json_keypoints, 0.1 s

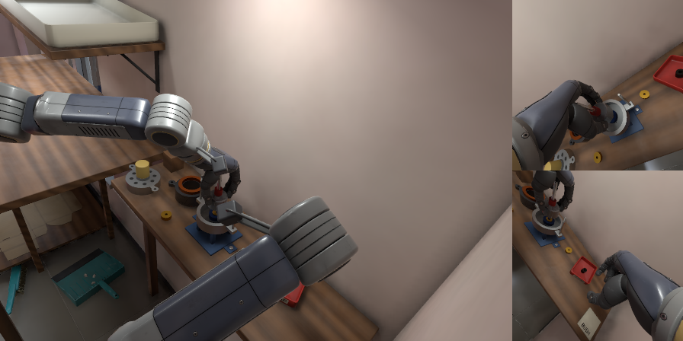R 578 -284 152, 0 0 -100, 92 40 0, 23, tips 15 21 124, 15 73 125, 7 44 74, -10 40 66, -21 39 60. L 629 -46 124, 0 0 -100, -100 0 0, 36, tips 15 -21 124, 23 -71 125, 6 -72 125, -10 -43 56, -22 -42 51. Base. Camera 268 -427 587, 63 51 -59, 70 -70 16
{"right": {"points": [578.5, -284.4, 272.1, 558.3, -292.4, 152.2, 597.6, -275.3, 152.1], "thumb": [15.0, 20.7, 124.1], "index": [14.6, 73.3, 125.1], "middle": [6.6, 43.7, 73.6], "ring": [-9.7, 40.3, 65.9], "little": [-21.1, 38.9, 59.6]}, "left": {"points": [629.4, -45.4, 244.2, 601.3, -45.5, 124.3, 656.9, -45.5, 124.1], "thumb": [15.2, -20.9, 124.2], "index": [23.0, -71.3, 125.1], "middle": [6.3, -71.9, 124.9], "ring": [-9.8, -42.5, 56.1], "little": [-22.3, -41.9, 51.3]}, "base": [0.0, 0.0, 0.000]}

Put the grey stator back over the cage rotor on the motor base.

{"right": {"points": [578.2, -284.3, 272.5, 558.1, -292.3, 152.6, 597.4, -275.2, 152.5], "thumb": [14.3, 20.3, 124.1], "index": [14.6, 73.1, 125.0], "middle": [6.5, 43.8, 73.8], "ring": [-9.8, 40.5, 65.1], "little": [-20.9, 38.9, 59.6]}, "left": {"points": [629.1, -44.8, 233.3, 608.1, -45.0, 113.4, 649.2, -44.9, 113.3], "thumb": [20.2, -69.5, 101.2], "index": [20.2, -44.4, 116.2], "middle": [5.6, -46.8, 114.0], "ring": [-9.9, -42.3, 56.3], "little": [-21.5, -41.5, 50.8]}, "base": [0.2, -0.2, 0.000]}
